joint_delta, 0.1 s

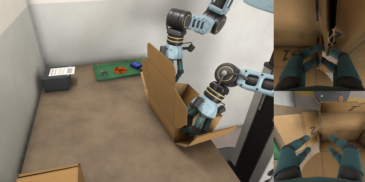R joints 2 16 -31 116 13 -103 -61, 373 -124 133, 11 1 -99, -12 99 0, 49, tips 19 -32 131, 19 32 131, -19 32 131, -19 -32 131. L joints 2 27 -55 106 -15 -71 -20, 388 109 51, 54 7 -84, -12 99 0, 0, tips 18 9 128, 19 -4 126, -19 -7 128, -19 6 128. Torso joints 818. Base. Camera 666 579 554, -19 -81 -55, -97 23 -1

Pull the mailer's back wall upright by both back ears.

R500500500500500500500501t500500500i500500500m500500500r500500500 L492501493495469515519500t500485492i500523484m500528480r500472479 B500500500
